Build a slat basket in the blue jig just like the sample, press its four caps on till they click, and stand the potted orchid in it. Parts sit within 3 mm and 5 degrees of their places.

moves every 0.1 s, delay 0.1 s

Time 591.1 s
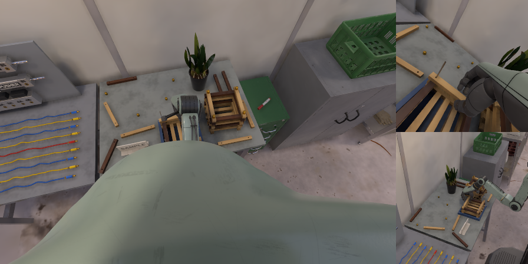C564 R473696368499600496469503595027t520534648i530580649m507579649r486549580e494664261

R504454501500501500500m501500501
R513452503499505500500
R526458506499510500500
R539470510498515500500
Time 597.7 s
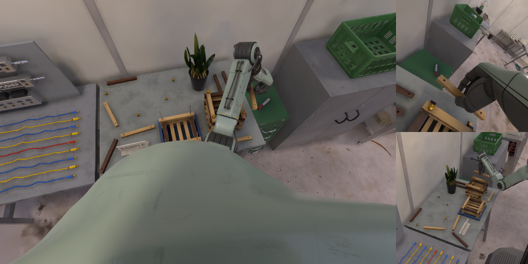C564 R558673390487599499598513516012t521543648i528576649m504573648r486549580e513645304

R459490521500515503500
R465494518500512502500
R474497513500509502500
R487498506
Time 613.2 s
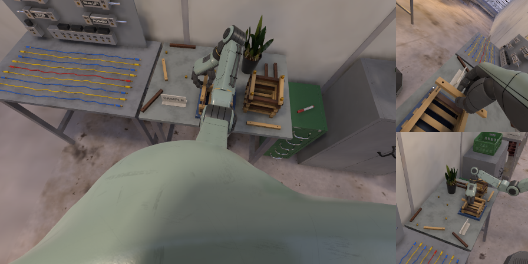C564 R504678399509600496401509509013t521542648i528574647m505573645r486549580e511630321

hold
R500513499
R500525499
R500532500
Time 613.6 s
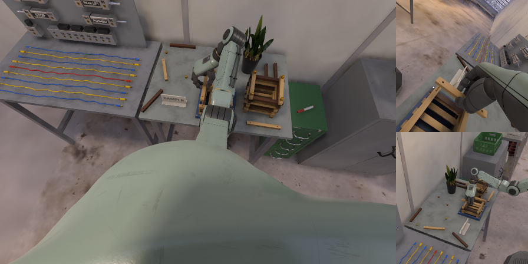C564 R504679400509600496401509509013t521542648i528574647m505573645r486549580e511631321

R500531500
R500523500
R500514500
R500506500
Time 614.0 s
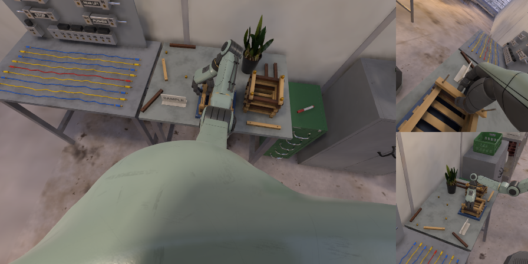C564 R504693399509600495401509509013t521542648i528574647m505573645r486549580e511631320

hold
hold
Rt500512496i500494498m500494497
Rt500504499i500498499m500498499
Rt500499500i500501500m500501500
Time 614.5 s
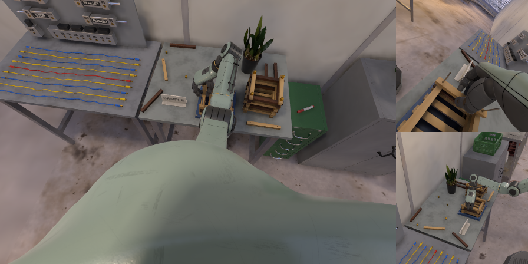C564 R504695399509600496401509509013t521542648i529574647m505573645r486549580e511631320

hold
Rt500499500i500501500m500501500
R499498500i500501500m500501500
R495487500500501500500t500497500i500503500m500503500
R488477500500504500500t500492500i500507501m501507502
R471479501501511501500t499489500i501508502m502508503
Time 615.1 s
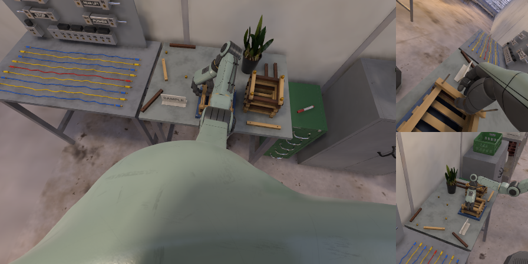C564 R503693399509600496401509510018t521539648i529577647m505576646r486549580e511632320

R455486502501517501500i502507502m502507503
R447490502501520501500m502504502
R446491502502521501500i501501500m501501501
R447492501502520501500i500499500m501499501
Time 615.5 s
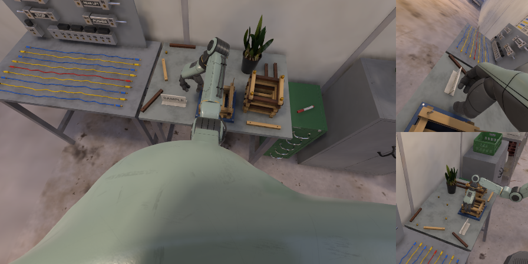C564 R486685400507600496406508532037t520529648i530585650m507584649r486549580e503639314

R448491501502520501500i500498500
R448490502502520502500
R447491502502520502500
R447491502502520501500
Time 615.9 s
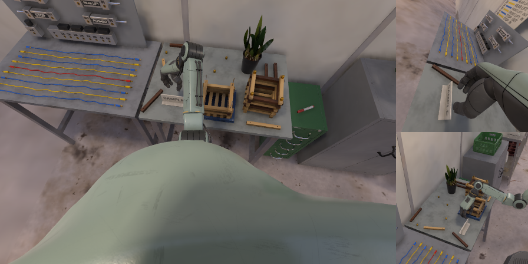C564 R466682400505600496418506557036t520529648i530584650m508584650r486549580e492646306

R447491501502520501500
R448490502502520501500
R448490502502519501500
R447490502502519501500
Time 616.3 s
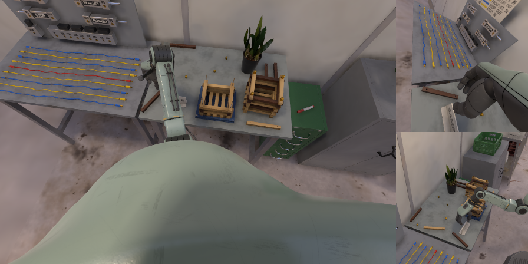C564 R442678401502600497439504579036t520528648i530584650m508583650r486549580e480647302

R449491501502519501500
R457492501502516501500
R468493501502512501500
R484497500501507500500
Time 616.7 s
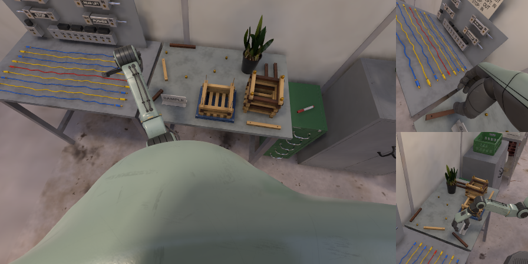C564 R418673402500600499467501594036t520528648i530584650m508583650r486549580e468644302

R496499500
hold
hold
hold
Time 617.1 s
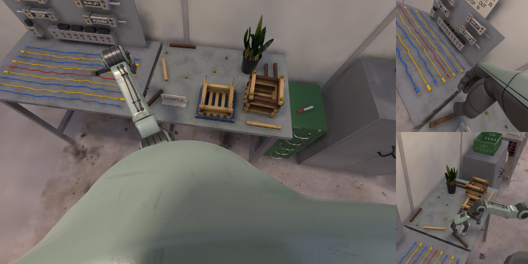C564 R413672402501600500473500596036t520528648i530584650m508583650r486549580e464643302

hold
B502500498
B508500494
B517500490
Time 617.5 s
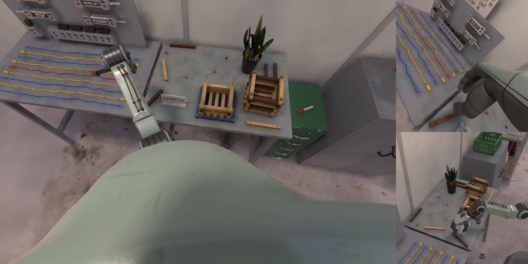C564 R413672402500600500472500596036t520528648i530584650m508583650r486549580e465643303

B526500488
B534500487
B541500482
B548500477
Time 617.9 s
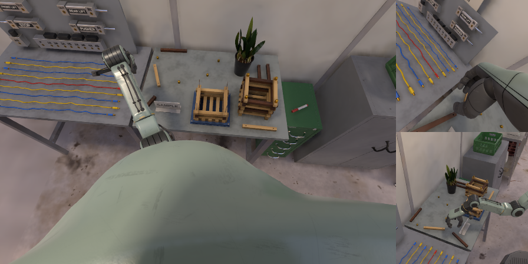C564 R413672402500600500472500596036t520528648i530584650m508583650r486549580e464643303

R501500501 B553500472
B557500468
B559499464
B560499462
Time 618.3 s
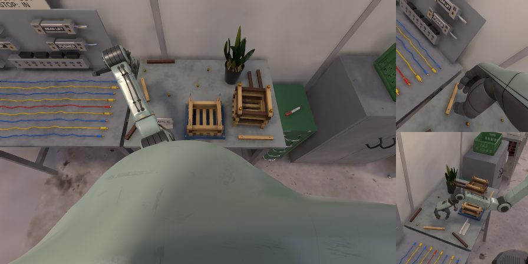C564 R414672402500600500472500596036t520528648i530584650m508583650r486549580e465643307

R501500500 B560499463
B558499464
R501499499 B555499464
B550499466
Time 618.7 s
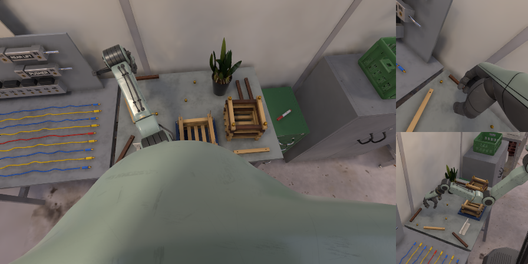C564 R414672402500600500472500596036t520528648i530584650m508583650r486549580e465643302

B545500470
B538500474
B530500478
B522500483
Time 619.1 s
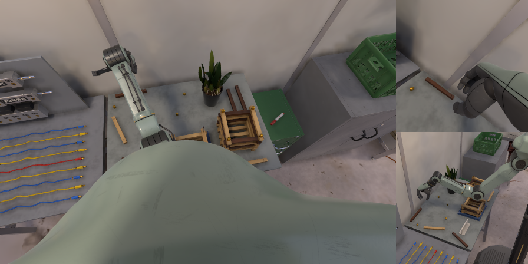C564 R414672402500600500472500596036t520528648i530584650m508583650r486549580e465643304

R499498497 B514500490
hold
hold
hold
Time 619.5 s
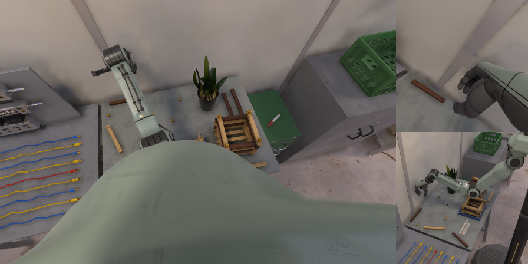C564 R413672401500600500472500596036t520528648i530584650m508583650r486549580e465643302

hold
hold
hold
hold
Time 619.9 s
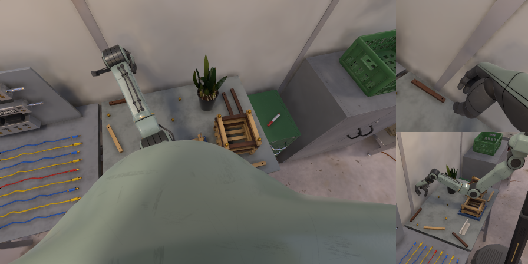C564 R413672402500600500472500596036t520528648i530584650m508583650r486549580e465643303

hold
R500502499
R499515501
R497531502
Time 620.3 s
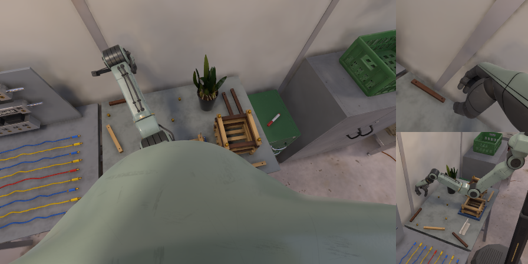C564 R413672402500600500472500596036t520528648i530584650m508583650r486549580e465643302

R495544502
R494550501
R495549501
R496543501501499500500
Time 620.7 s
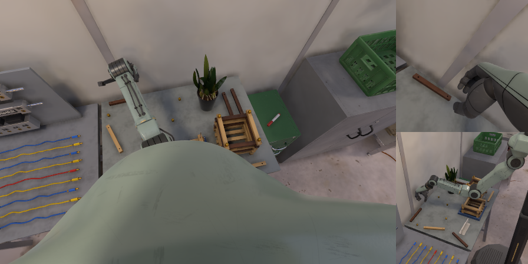C564 R412687402501600499472501596036t520528648i530584650m508583650r486549580e465644300

R498532500
R499520500
R500510500
hold
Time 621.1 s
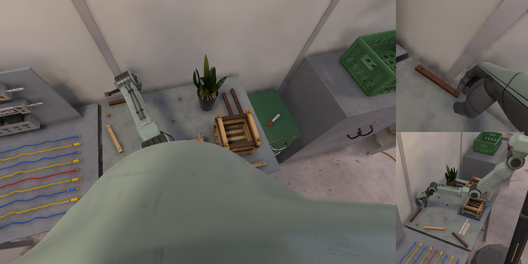C564 R410704403501600500471501596036t520528648i530584650m508583650r486549580e465644300

R500500499
hold
hold
hold
